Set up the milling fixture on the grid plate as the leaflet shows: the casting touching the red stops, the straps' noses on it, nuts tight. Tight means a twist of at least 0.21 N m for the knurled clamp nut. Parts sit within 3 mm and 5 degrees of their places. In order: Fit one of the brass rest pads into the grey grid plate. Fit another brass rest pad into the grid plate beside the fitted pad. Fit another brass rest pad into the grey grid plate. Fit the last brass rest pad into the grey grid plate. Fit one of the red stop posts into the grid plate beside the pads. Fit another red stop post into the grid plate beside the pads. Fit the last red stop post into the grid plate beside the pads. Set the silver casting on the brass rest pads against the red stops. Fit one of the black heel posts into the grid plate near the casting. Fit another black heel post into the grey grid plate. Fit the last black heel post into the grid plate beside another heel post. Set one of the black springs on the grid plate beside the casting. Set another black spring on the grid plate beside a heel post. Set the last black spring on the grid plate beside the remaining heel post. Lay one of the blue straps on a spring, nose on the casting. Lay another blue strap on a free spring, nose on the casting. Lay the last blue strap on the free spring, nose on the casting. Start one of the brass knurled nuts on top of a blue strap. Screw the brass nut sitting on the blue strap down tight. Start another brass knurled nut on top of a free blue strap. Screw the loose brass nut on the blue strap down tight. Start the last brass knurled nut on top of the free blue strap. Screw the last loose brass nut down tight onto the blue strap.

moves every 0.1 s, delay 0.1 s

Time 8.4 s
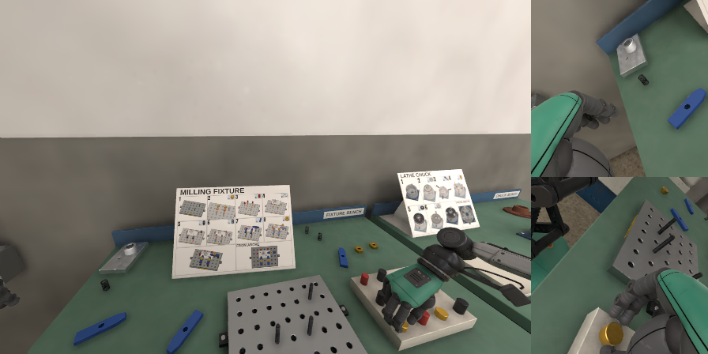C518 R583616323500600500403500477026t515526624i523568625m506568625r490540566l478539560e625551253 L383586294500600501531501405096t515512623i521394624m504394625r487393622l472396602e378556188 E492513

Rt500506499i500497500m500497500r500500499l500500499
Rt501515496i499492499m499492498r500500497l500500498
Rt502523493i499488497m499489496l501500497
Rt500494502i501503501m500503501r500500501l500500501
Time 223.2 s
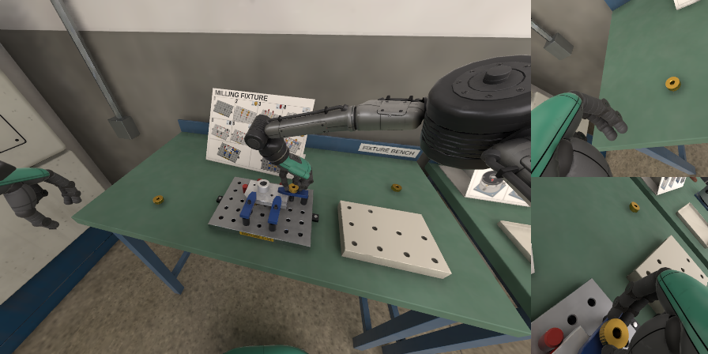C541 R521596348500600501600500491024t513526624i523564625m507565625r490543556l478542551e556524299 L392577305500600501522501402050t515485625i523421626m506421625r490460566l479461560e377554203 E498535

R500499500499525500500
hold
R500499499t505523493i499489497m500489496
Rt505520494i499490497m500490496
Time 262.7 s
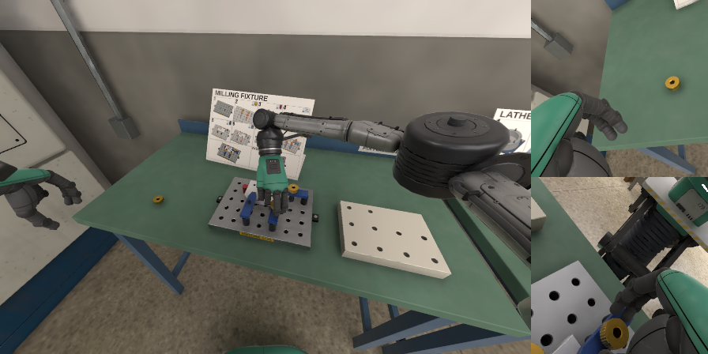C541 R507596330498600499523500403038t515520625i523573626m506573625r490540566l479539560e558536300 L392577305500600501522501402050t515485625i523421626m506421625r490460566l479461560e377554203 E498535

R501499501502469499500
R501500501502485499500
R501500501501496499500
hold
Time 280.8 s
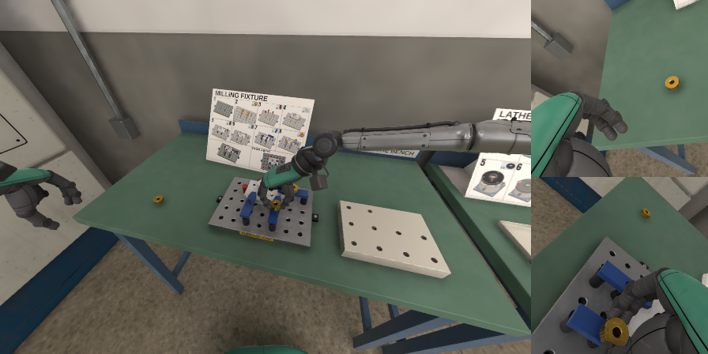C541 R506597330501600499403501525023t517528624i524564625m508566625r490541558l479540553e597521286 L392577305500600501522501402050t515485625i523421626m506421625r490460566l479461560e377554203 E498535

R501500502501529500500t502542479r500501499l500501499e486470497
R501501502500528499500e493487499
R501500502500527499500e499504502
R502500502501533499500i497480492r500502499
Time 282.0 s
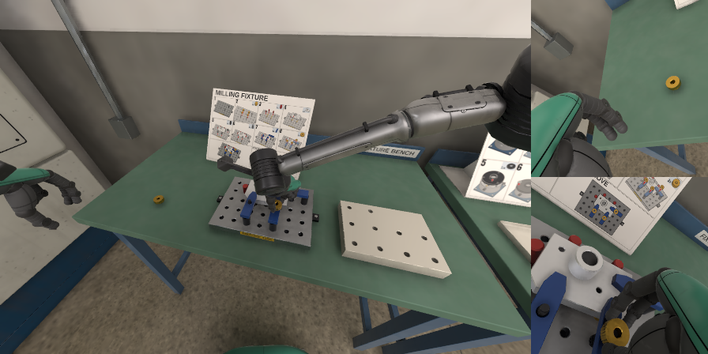C541 R506597331498600500549501587021t514527624i525562625m503565625r490543556l478542551e571513295 L392577305500600501522501402050t515485625i523421626m506421625r490460566l479461560e377554203 E498535

R502499500500555499500
R502499500500551499500t508542479e471516506
R502498499499542499500
R501498498499529500500
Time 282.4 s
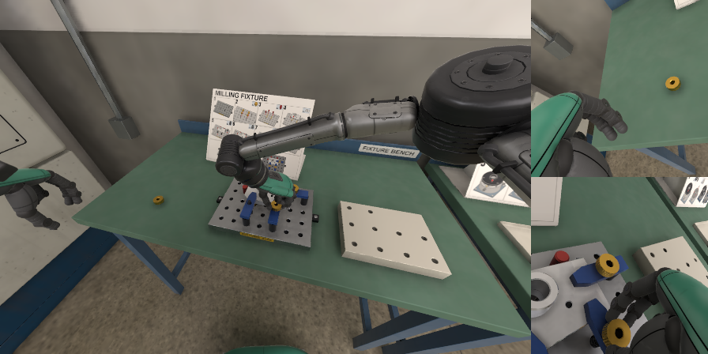C541 R506597331499600501598500517021t507528623i525561624m503567625r490543556l478542551e554521298 L392577305500600500522500402050t515485625i523421626m506421625r490460566l479461560e377554202 E498535

R501498497500515500500t514542480m502476489
hold
Rt517542479m502476488
hold
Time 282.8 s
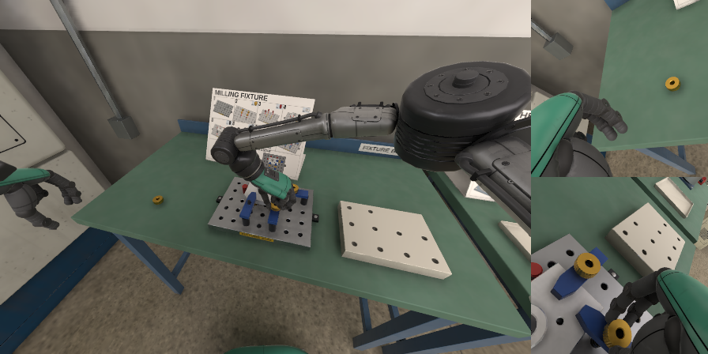C541 R506597331500600502600500498020t507529623i526560624m501566625r490543556l478542551e553523299 L392577305500600501522501402050t515485625i523421626m506421625r490460566l479461560e377554202 E498535

Rt510527490i497490496m504484493
R501498498499499500500t501504499i499498499m502498499
R501498498499496500500t499499500i499500500m501501500
R501498498499490501500t499499500i499501500m499501500
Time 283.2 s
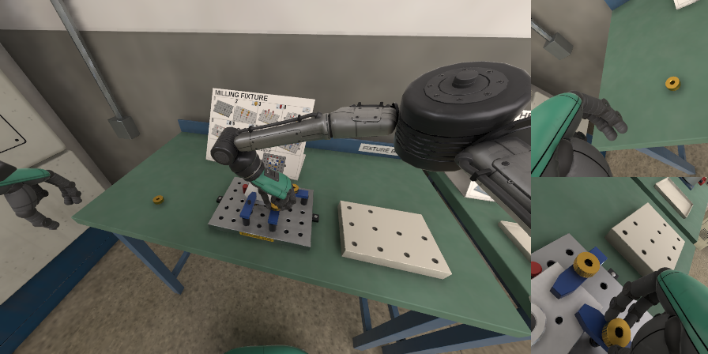C541 R506597331500600501600500499021t507528623i526561625m502567625r490543556l478542551e553523299 L392577305500600501522501402050t515485625i523421626m506421625r490460566l479461560e377554202 E498535

R501499498499481501500t500499500i499501500m499502500
R500499498499468500500t500499500i500502500m499503500e512487497
R500500499499456500500t502493500i500508500m501507500r500498502l500499501
R501500499499449500500t506492500i500510500m503507500r500499504l501497503e530483493
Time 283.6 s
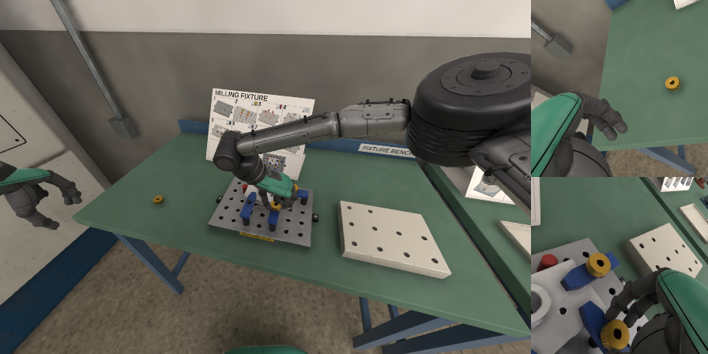C541 R506597331500600501593500536028t507524624i526564625m501570625r490543556l478542551e559518298 L392577305500600501522501402050t515485625i523421626m506421625r490460566l479461560e377554202 E498535

R501500499499445501500t507494500i498508500m503504500r500498507l501498505e536482490
R501500499499444501500t505499500m504500500l500499503
R501500499500448500500t503502501m503498500r500500504l500500502
R500500499500457500500r500500502l500500502e536495487
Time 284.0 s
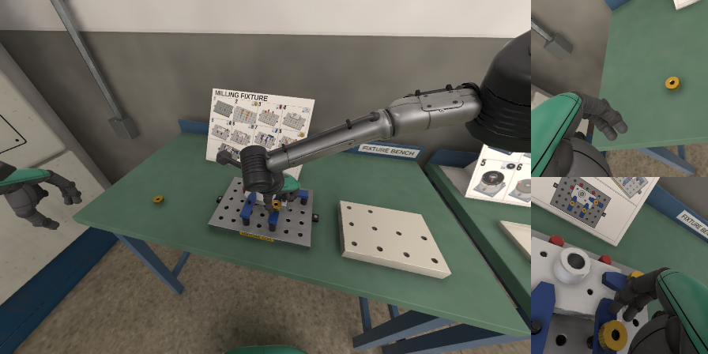C541 R506597331500600500538501593041t514518624i524573625m505575625r490541562l478539556e576513293 L392577305500600501522501402050t515485625i523421626m506421625r490460566l479461560e377554203 E498535

R500499499500470501500r500500502
R500500500500485501500
Rr500500502l500500502
R500500500r500499501
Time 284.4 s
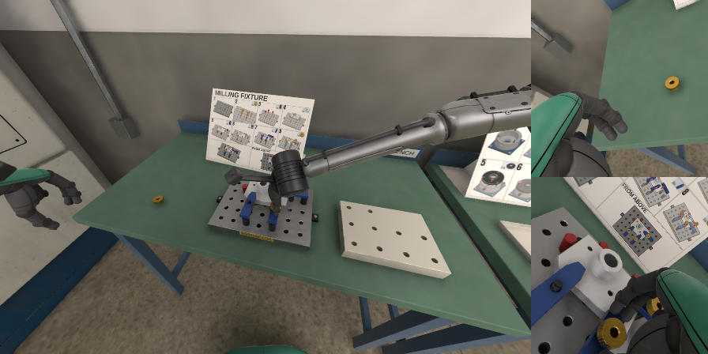C541 R506596331500600500501500600039t515520625i524573625m506573625r490541565l478539557e582512291 L392577305500600501522501402050t515485625i523421626m506421625r490460566l479461560e377554203 E498535

Rr500499501
Rt500506500i500497501m500495500l501500501
Ri500496501
Rt500506500i500496500m500495500
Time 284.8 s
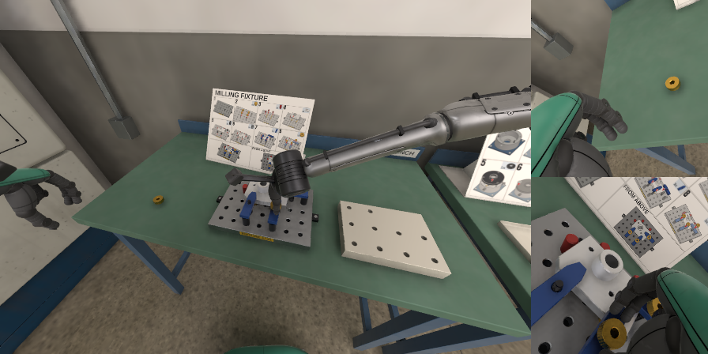C541 R506597331499600500502500600033t515523625i524571626m506570625r490540566l479539559e583512291 L392577305500600501522501402050t515485625i523421626m506421625r490460566l479461560e377554203 E498535

Rt500501500i500493500m500495500
Ri500494500m500495500
Rt500500499i500494500m500495500
Rt501507498i499497499m500498499
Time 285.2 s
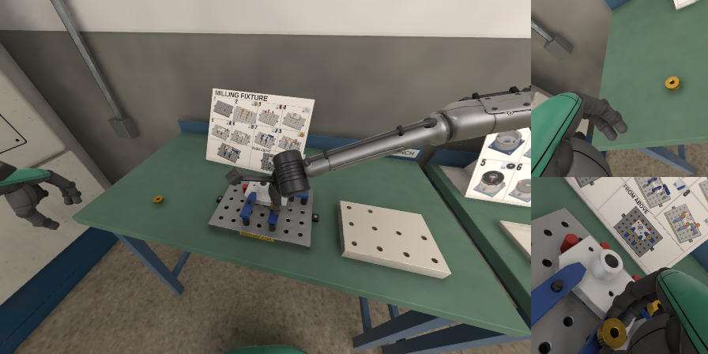C541 R506596331499600500502500600028t515523625i524566626m506566626r490540566l479539559e583512291 L392577305500600501522501402050t515485625i523421626m506421625r490460566l479461560e377554203 E498535

Rt502525493i498490497m500491496r500500498l500500498
Rt504540484i497483493m499484492r500500497
Rt506546479i497479491m499480490l501500497
R500499500500502500500t506544479i497478491r500500497
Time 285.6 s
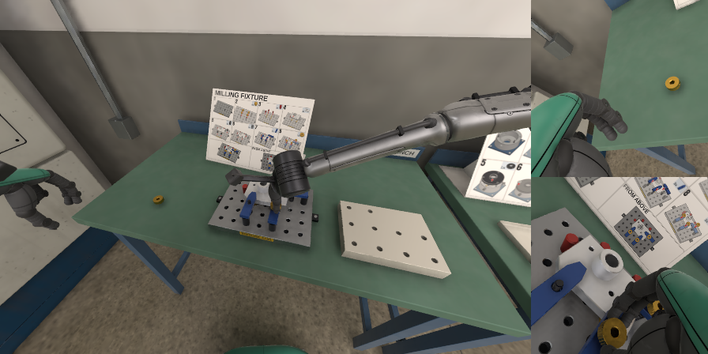C541 R506597331499600500502500600024t515526624i524565625m506564625r490540564l479539558e583512291 L392577305500600501522501402050t515485625i523421626m506421625r490460566l479461560e377554203 E498535

R499499500500505500500r500500497l501501497
R499499499500509500500
R499499499500514500500r500500497l500500498
R500500500500519500500r500500497l500500498e482499506
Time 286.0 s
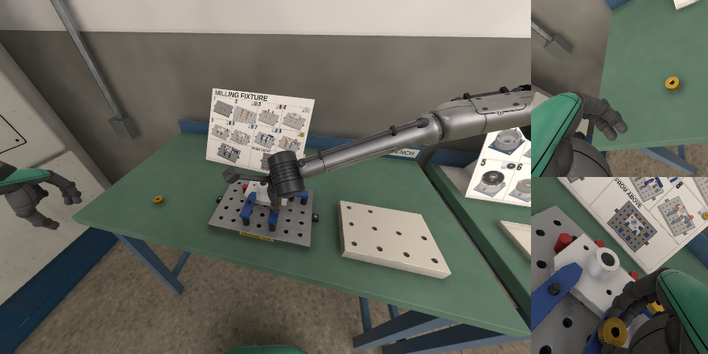C541 R506597330499600500515500599023t512527624i524564625m506565625r490540560l479540554e579513292 L392577305500600501522501402050t515485625i523421626m506421625r490460566l479461560e377554202 E498535

R500499500500524499500
R501499500500525499500t511542480m499478490r500501498l500501498
R502499500500521499500
R502499499500514500500t517542480i496481492m497476488r499501498
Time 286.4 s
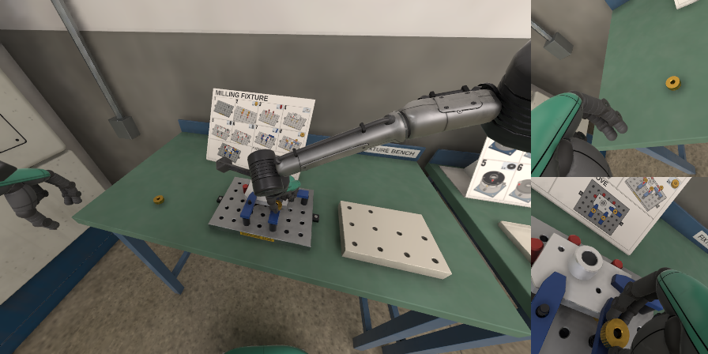C541 R506597330500600500544500590021t506528623i525562625m509566625r491540558l479540552e573513294 L392577305500600501522501402050t515485625i523421626m506421625r490460566l479461560e377554202 E498535

R502499499500507500500
R502499499499503500500t520542480r499501499l500501499
Ri495480492m506483492r500502499
hold
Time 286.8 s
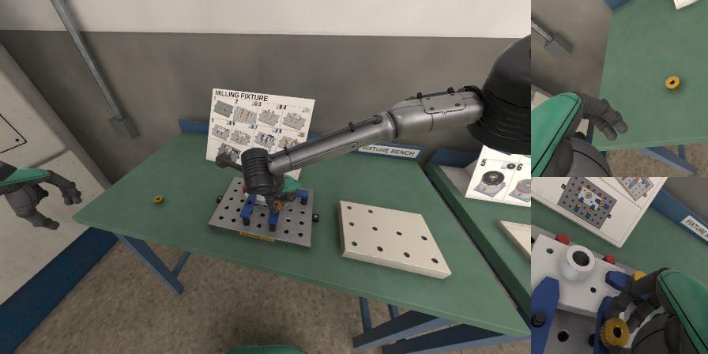C541 R506597330499600500552501586018t506529623i525563625m499562624r490542556l478541551e570514295 L392577305500600501522501402050t515485625i523421626m506421625r490460566l479461560e377554203 E498535

R502499500t513527491i496487496m505488495r500501500 L502502504
Rt501505499i500497499m499498499r500499500 L505507512500498500500
R501495500t498500500i501499500m498500500 L508514523500494500500
R502484500t498499499i501500499m498502499r500499500 L512521535500492500500
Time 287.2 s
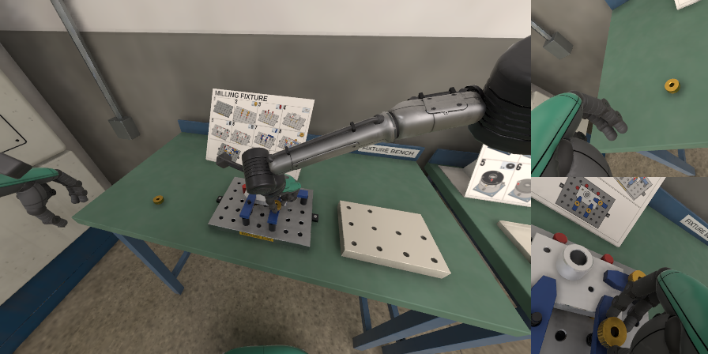C541 R506596330499600500552501585022t507527624i526566626m500562624r490542556l478541551e570514295 L394580310500600500526500403050t515485625i523421626m506421625r490460566l479461560e375550207 E498535

R509475499500499500500t499499499i500500499m498503500e513485491 L514525542500490501500
R526476495500497500500t501495500i499503500m499505501r500499502l500499501e528485485 L516526544500489501500
R541481493500495500500t505491501i499509500m502511501r500500504l501498503e543490479 L517525544501490500500
R550487491499494500500t507488501i499514500m503516501r500499504l500498505e553493472 L519525544501490500500e508473559
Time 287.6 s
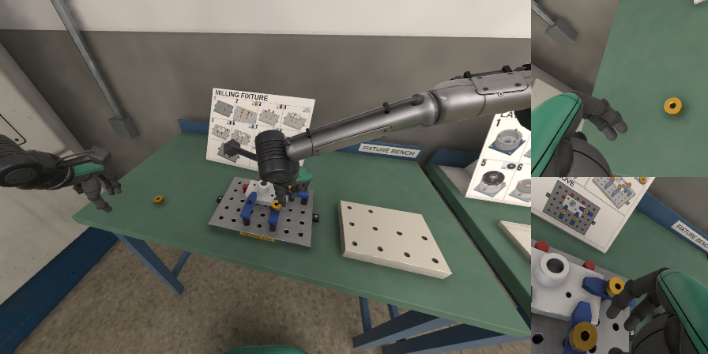C541 R514587329500600500550500587026t507525623i525567625m499566624r490541557l478541552e578509291 L399590326500600499538499407050t515485625i523421626m506421625r490460566l479461560e372539223 E498535

R553492491499493500500i499511500m505512500r500499506 L518527543501490500500e514481559
R553493495500493500500t504494500m504506500 L517529542501491500500
R552492500500493499500m504501500r500500504l501500502 L513528535502492501500
R552492507499493499500r500500502e547524459 L508528521502495501500
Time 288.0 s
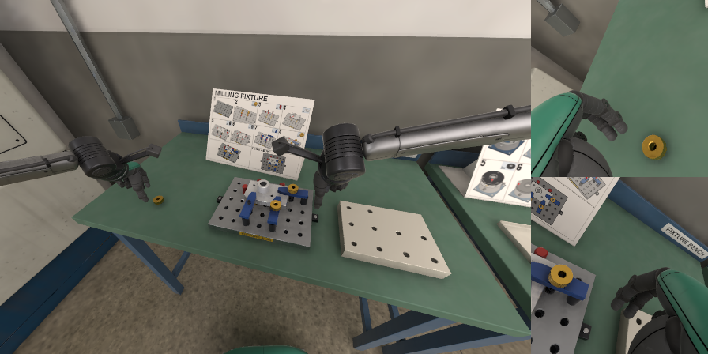C541 R539583327500600500539500592050t514514624i524579625m505579625r490540564l478539556e606511273 L406604346500600499551500414050t515485625i523421626m506421625r490460566l479461560e379530253 E498535

R552492510499494500500r500500502l500500502e542531458 L503523509501498500500
R553493506500494500500l500500502e536535455 L500512502
R554493501501494499500t501500501 L500503500
R554493496500494499500
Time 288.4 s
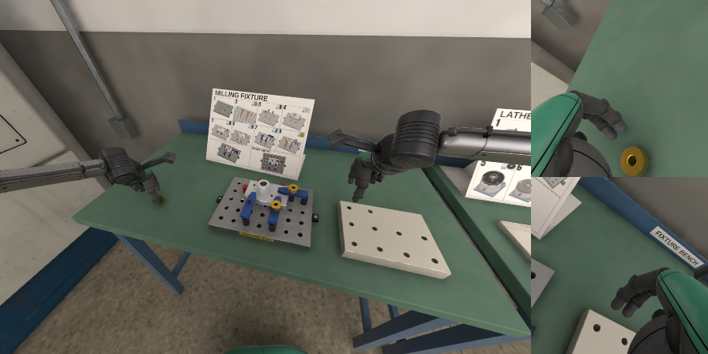C541 R560580330500600500531501595051t514514624i524579625m506579625r490540566l478539558e620521259 L407610348500600500553500415050t515485625i523421626m506421625r490460566l479461560e381531257 E498535

R553493492500494500500l500500501
R552493486500494500500t500501500
R550493481500494500500
R548493476500494499500
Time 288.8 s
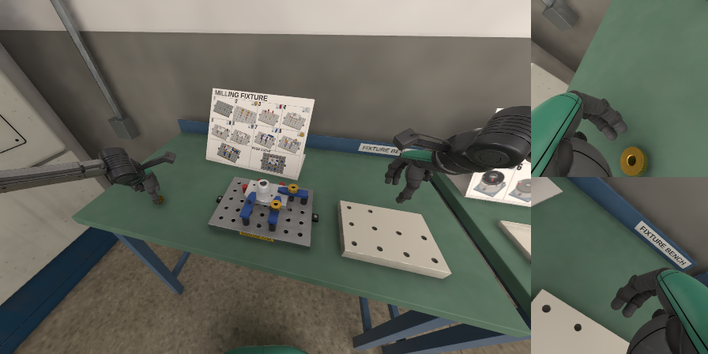C541 R586577325499600500521500598050t515514624i524579625m506579625r490540566l478539560e629541231 L407610348500600500553500415050t515485625i523421626m506421625r490460566l479461560e381531257 E498535

R543493474500494499500
R532494477500495500500e492528468
R521495483500496500500
R510498492
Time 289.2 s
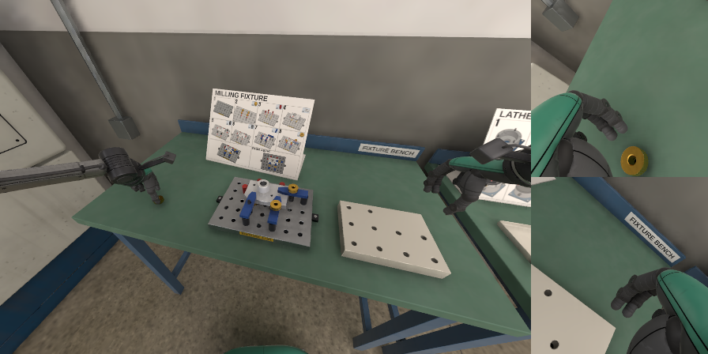C541 R601574316500600501514499599050t515515624i524579625m506579625r490540566l478539560e626553215 L407610348500600500553500415050t515485625i523421626m506421625r490460566l479461560e381531258 E498535

hold
hold
hold
hold
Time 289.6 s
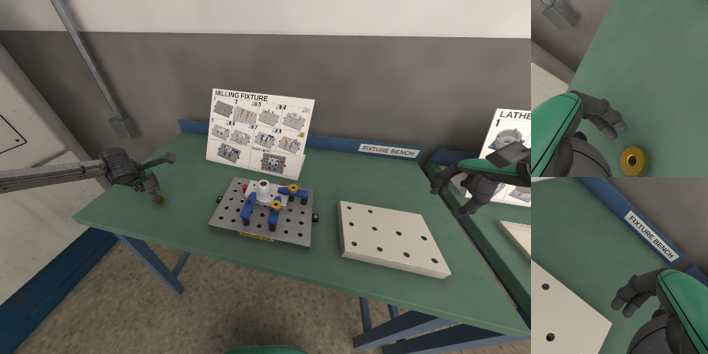C541 R602575315500600500514500599050t515515624i524579625m506579625r490540566l478539560e626553215 L407611348500600500553500415050t515485625i523421626m506421625r490460566l479461560e381531257 E498535

R500499499 L501502499500499500500t500498500i500502500m500502500
L501505498t500495500i500505500m500505500
L500508498m500505500e499507499
L500509499t500495500i500505500m500505500e499508499
L500508499i500502500m500502500
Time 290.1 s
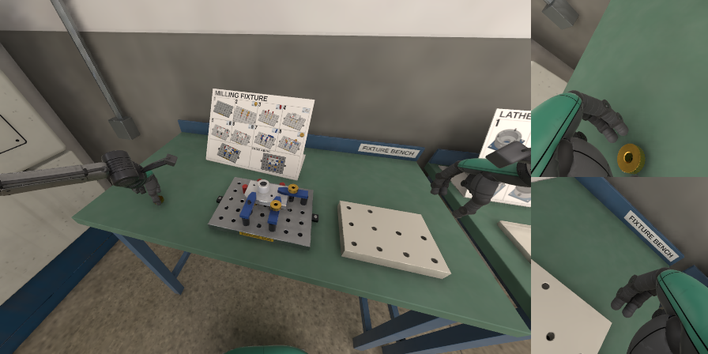C541 R602574315500600500514500599050t515515624i524579625m506579625r490540566l478539560e626553215 L407613348500600500553500415042t515482625i523425626m506425625r490460566l479461560e381532258 E498535

R500500500 L500505500t500488498i500506499m500506499r500500498l500500498
Lt500498500i500502500m500501500r500500501l500500499
L500501500t500490498i500506499m500506499r500500499l500500498
Lt500505500i500498500m500498500r500500501l501500501
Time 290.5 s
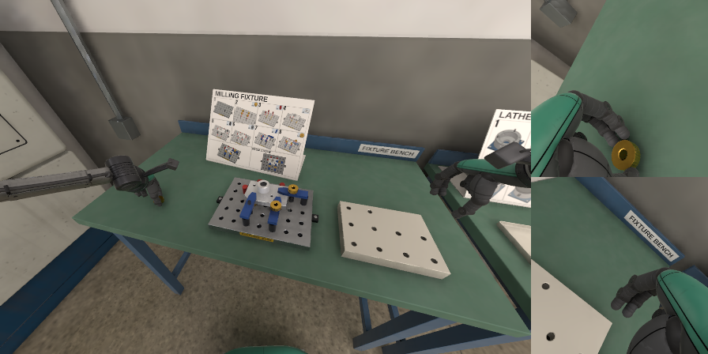C541 R602575315500600500514500599050t515515624i524579625m506579625r490540566l478539560e626553215 L407615348500600500553500415030t515475624i523430625m506429625r490460565l478461559e381534258 E498535

Lt500504500
Lt500499500i500501500m500501500
Lt501485497i500508499m500508498r500500498l500499498
Lt502474493i499513497m499513496r500500497l500500497
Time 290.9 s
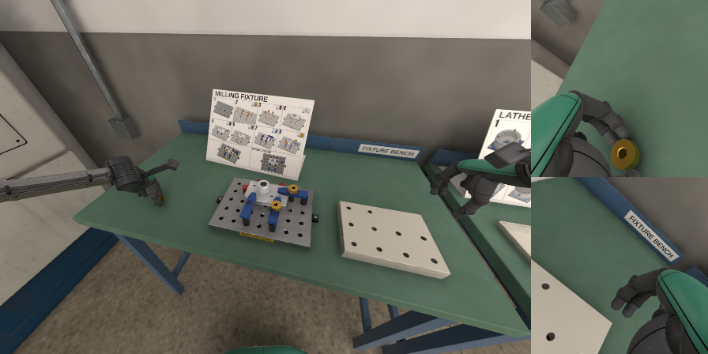C541 R602575315500600500514500599050t515515624i524579625m506579625r490540566l478539560e626553215 L407616348500600500553500415031t515476624i523430625m506429625r490460566l479461560e381534258 E498535

Lt500502500i500499500m500499500r500500501l500500501
Lt500493498i499503499m500504499r500500501l500500501
Lt501483495i499509498m500509497r500499498l500499499
L501497499t502474492i499513497m500513496r500500497l501500497
